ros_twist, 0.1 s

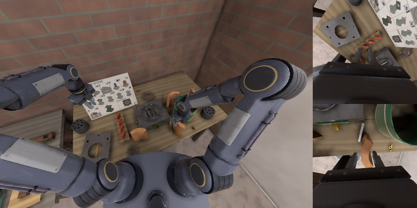R 361 -179 941, 0 0 -100, 38 -92 0, 46. L 423 344 1105, 0 1 -100, 92 -40 0, 19. Base. Camera 45 -4 1592, 60 -4 -80, -6 -100 0

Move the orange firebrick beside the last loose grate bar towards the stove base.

right_twist: {linear: {x: 0.000, y: 0.001, z: -0.012}, angular: {x: 0.00, y: 0.00, z: 0.00}}
right_gripper: {position: 0.046}
left_twist: {linear: {x: 0.000, y: 0.000, z: 0.000}, angular: {x: 0.00, y: 0.00, z: 0.00}}
left_gripper: {position: 0.019}
cmd_vel: {linear: {x: 0.000, y: 0.000}, angular: {z: 0.00}}
